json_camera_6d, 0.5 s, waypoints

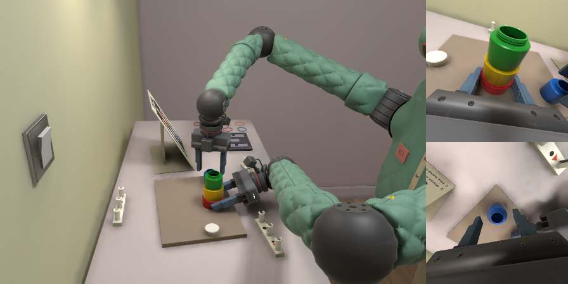R -7 82 1118, -1 91 41, 95 14 -29, 64. L 3 162 1023, -92 38 3, -14 -41 90, 61. Camera 597, 2 -91 -41
{"right": {"position": [-0.007, 0.082, 1.118], "rotation": [0.321, -0.386, 0.865, 0.947, 0.143, -0.288], "gripper": 0.064}, "left": {"position": [0.003, 0.162, 1.023], "rotation": [-0.352, -0.828, -0.436, -0.144, -0.412, 0.900], "gripper": 0.061}}

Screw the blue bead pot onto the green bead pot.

{"right": {"position": [-0.007, 0.102, 1.126], "rotation": [0.321, -0.385, 0.865, 0.947, 0.144, -0.287], "gripper": 0.064}, "left": {"position": [0.003, 0.163, 1.024], "rotation": [-0.353, -0.828, -0.436, -0.143, -0.413, 0.899], "gripper": 0.055}}
